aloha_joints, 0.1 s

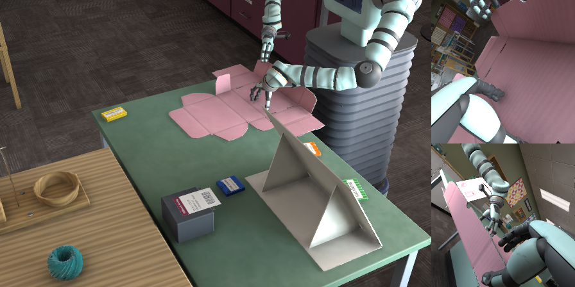R joints 1 64 -46 127 139 10 -104, 323 -149 865, 39 42 -82, 56 60 57, 45, tips 13 11 105, 18 68 106, 4 68 105. L joints 48 34 -56 84 95 -61 -37, 469 52 814, 14 -2 -99, 4 100 -1, 78, tips 13 5 104, 17 -84 106, 3 -86 105. Torso joints 290. Base. Camera 1421 1503 1901, -37 -71 -59, -88 47 0
[0.831, 0.598, -0.979, 1.458, 1.657, -1.067, -0.644, 0.96, 0.013, 0.005, 0.104, 0.017, -0.084, 0.106, 0.003, -0.086, 0.105, 0.017, 1.118, -0.798, 2.225, 2.422, 0.181, -1.812, 0.56, 0.013, 0.011, 0.105, 0.018, 0.068, 0.106, 0.004, 0.068, 0.105, 0.290, 0.000, 0.000, 0.000]

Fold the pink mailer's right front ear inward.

[0.832, 0.589, -0.987, 1.443, 1.652, -1.071, -0.647, 0.97, 0.013, 0.004, 0.103, 0.017, -0.088, 0.103, 0.005, -0.086, 0.106, 0.037, 1.123, -0.797, 2.205, 2.437, 0.146, -1.793, 0.55, 0.013, 0.011, 0.105, 0.018, 0.069, 0.106, 0.004, 0.068, 0.105, 0.290, 0.000, 0.000, 0.000]
